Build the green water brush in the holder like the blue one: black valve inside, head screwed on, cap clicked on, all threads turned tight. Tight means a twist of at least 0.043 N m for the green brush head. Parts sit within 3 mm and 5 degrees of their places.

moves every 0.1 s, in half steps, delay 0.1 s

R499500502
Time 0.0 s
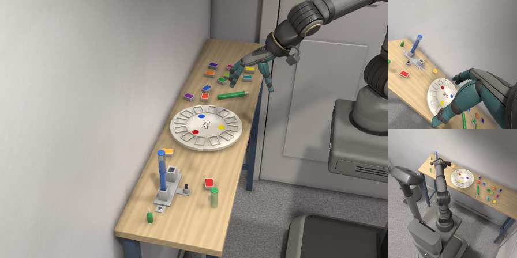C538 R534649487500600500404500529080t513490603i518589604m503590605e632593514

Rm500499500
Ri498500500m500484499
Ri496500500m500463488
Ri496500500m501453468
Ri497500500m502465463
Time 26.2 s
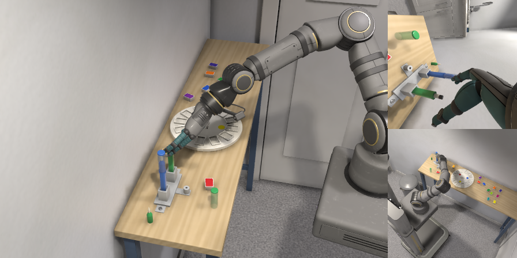C538 R487673462438576521461494408080t513493604i520585606m506587605e596617501

R537496469501526467500t500512500i500491499m500487500
R545498459500530465500t500511500i500491500m500487501
R546502450501532467500t500512500i500488500m500488500
R543510442500536470500t500513500i500488500m500488500
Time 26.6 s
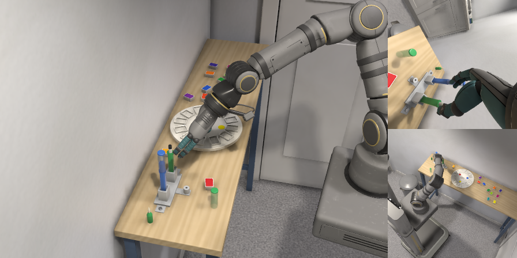C538 R493673457457585530447502415050t513508605i520572606m506571605e596607490

R532516438497538473500t500510500i500489500m500489500
R518520440495542478500t500504499i500498499m500497499
R499520442492542482500t501516495i499491498m500492497
R482522447492544486500t500502500i500497500m500497500
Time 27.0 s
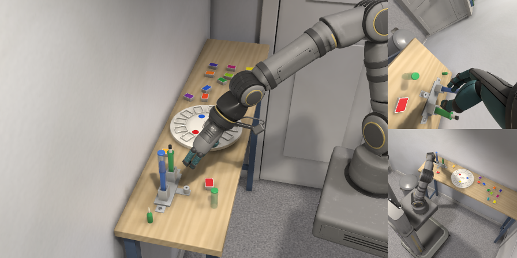C538 R499676447477591536431511429028t513520604i520561605m506561605e596599473

R467524453489544489500t501509498i499494499m500494499
R454528459489546494500t500494502i500501501m500501502
R444530465486544497500m500502501
R435530471482544499500
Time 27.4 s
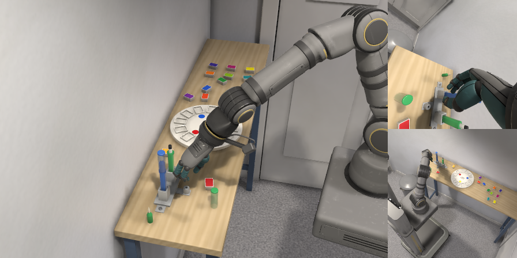C538 R494680439492594534415512448019t513525604i519557605m506556605e587600464

R431530477481544502500m500501500
R430528484479542502500
R432526488480542504500
R436524493478540505500
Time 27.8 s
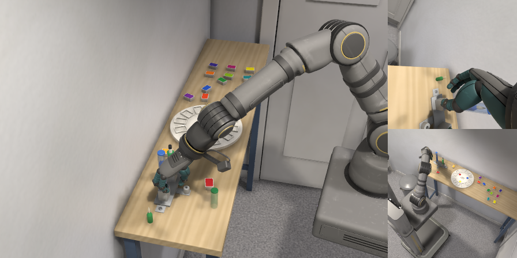C538 R483685435500597525405507470024t513521604i520558605m506558605e576606461

R441522495476540506500
R450520500474540505500
R457518501474538505500
R469516504476536506500
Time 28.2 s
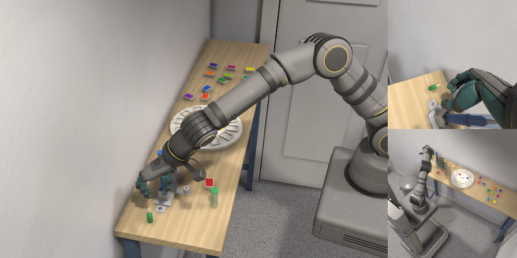C538 R474689433502599511400503492025t513521604i520558605m506558605e568612459

R479512502480530504500
R488508503486520504500
hold
hold
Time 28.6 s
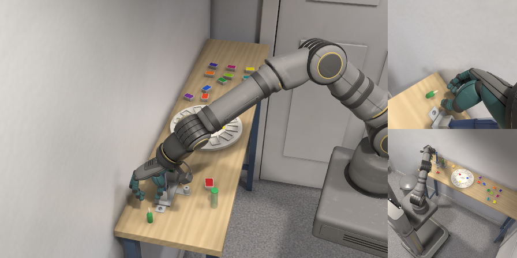C538 R470691433501600501400501508025t513521604i520558605m506558605e565615457

hold
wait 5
R499510494t500501500i500499500m500499500
R500522485m499500500
R499542477t500505499i500498499m500498499
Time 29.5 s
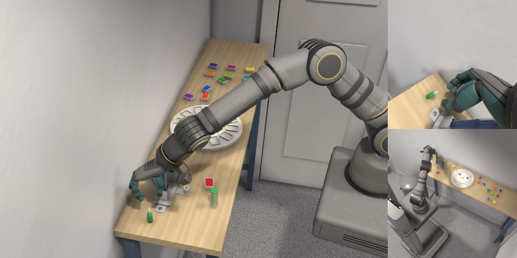C538 R470692433500600500400500508024t513521604i520558605m506558605e565615457

R498554475t500501500i500499500m500499500
R499556483
R499546492t500501500i500499500m500498500
R501528497500498500500t500504500i500495500m500495500
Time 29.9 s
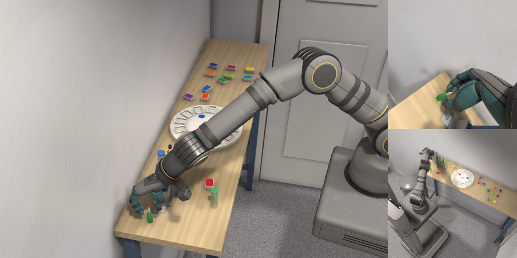C538 R469700429500600500400500508021t513523604i520556605m505557605e562618454

hold
R501504502t500504500i500495500m500496500
R501500502500500500500t500504500i500495500m500495500
Rt500504500i500495500m500495500
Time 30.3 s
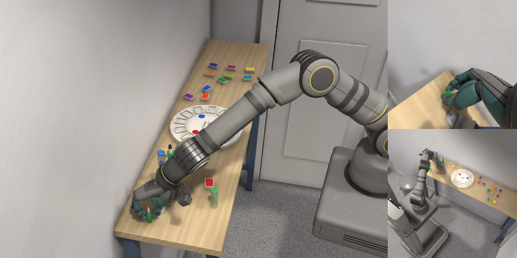C538 R469703429500600500400500508011t513527604i520551605m505551605e561619453

Rt499500500i500498500m500495500
Rt500502499m500500499
Rt501507498i500497499m500499499
Rt501509498
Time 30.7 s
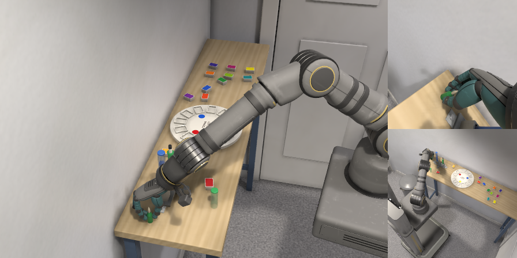C538 R469703429500600500400500508009t513527605i520549606m505549605e561619453

Rm500497499
R501492502i499496498
R501476502500498500500t500506498m500496498
R506456504500490500500
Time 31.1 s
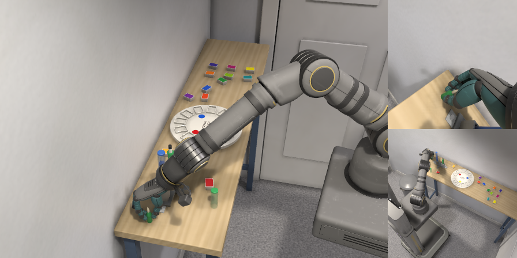C538 R469702429500600500400500508007t513529604i520548605m506549605e561619453

R511434504500476500500
R521420508498464501500
R531412511498456501500
R539408516500452500500
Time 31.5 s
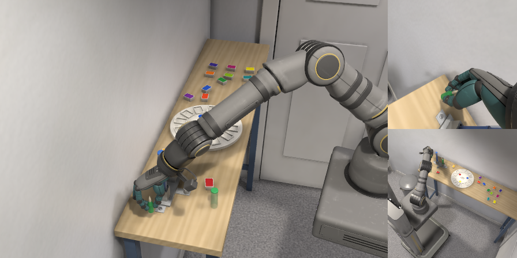C538 R472691429500600500400500491007t513528604i520548605m506549605e566614460

R547406519500452500500
R551406524500452500500e552476576
R556408528500452500500e552482576
R556412535499452498500
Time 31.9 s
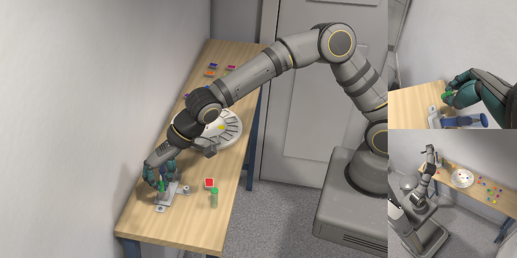C538 R479677432500600500405500468007t513528604i520548605m506549605e572610469

R554416540499452498500
R548426547499452498500
R541436554499452498500
R530450561499452498500
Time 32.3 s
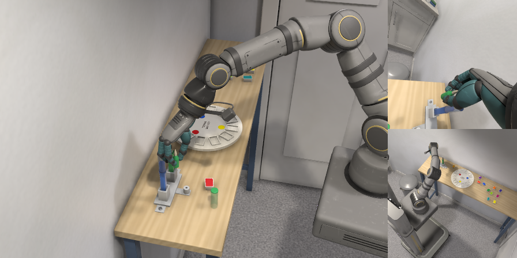C538 R488664438500600501418500443007t513528604i520548605m506549605e580609480

R517466569499452498500t502507498i499497499
R502486575499452498500
R485506581499452498500
R471528580499452498500
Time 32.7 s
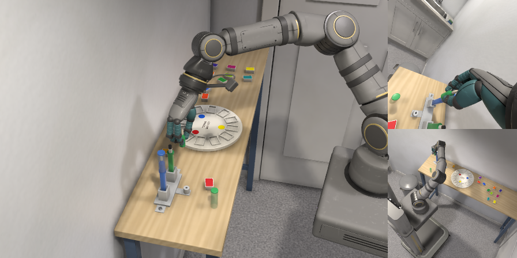C538 R490659449500600500436500423007t514528604i520549605m506549605e581614489

R457548577500452500500
R458558564500456500500
R463556546500462500500
R479540527500472500500
